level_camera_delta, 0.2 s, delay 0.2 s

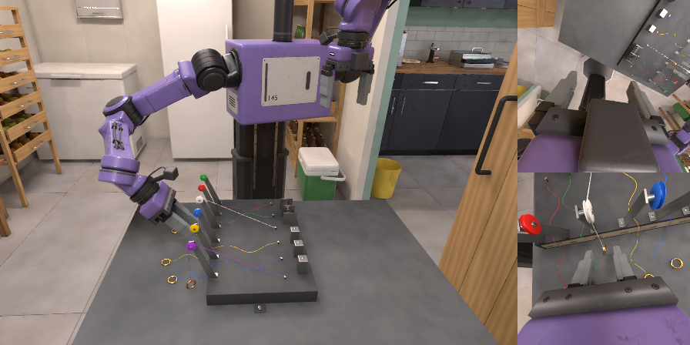R -158 481 658, 68 73 5, 7 1 -100, 35. L 209 195 783, 0 100 0, -93 0 -36, 94. Base. Camera 1376, 1 45 89, 100 -2 0

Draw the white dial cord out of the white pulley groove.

R515514501499500500500 L500500500 B500500500
